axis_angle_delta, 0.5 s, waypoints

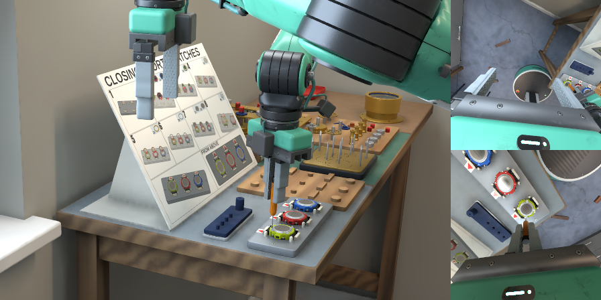R 496 -42 94, 1 0 -100, -76 65 -1, 11. L 629 217 308, 0 0 -100, 0 -100 0, 110. Base. Camera 373 1141 545, 17 -94 -30, -98 -19 4

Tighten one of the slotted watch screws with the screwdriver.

right position: 0.1 -0.1 0.1; rotation: 0.00 0.01 1.00 58.5; gripper: 0.0
left position: 0.0 0.0 0.0
base: 0.0 0.0 0.0
